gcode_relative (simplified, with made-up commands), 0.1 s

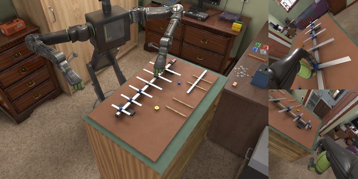R 350 -420 1013, 0 0 -100, 97 26 0, 15, tips 18 26 107, 17 68 107, 6 43 74, -10 40 66, -21 39 60. L 462 116 946, 0 0 -100, -55 84 0, 10, tips 15 -30 124, 24 -56 126, 6 -54 125, -10 -43 56, -22 -42 51. Base. Camera 1346 -650 1926, -60 39 -70, 56 83 -3

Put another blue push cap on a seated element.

T1 G91 G1 X0.0 Y0.0 Z0.0 A0.0 B0.0 C0.0 S15.2
T2 G91 G1 X0.0 Y0.0 Z0.0 A0.0 B0.0 C0.0 S0.0
T2 M100 (thumb) -0.5 4.9 1.5
T2 M100 (index) 0.4 -3.4 0.6
T2 M100 (middle) 0.1 -1.8 0.1
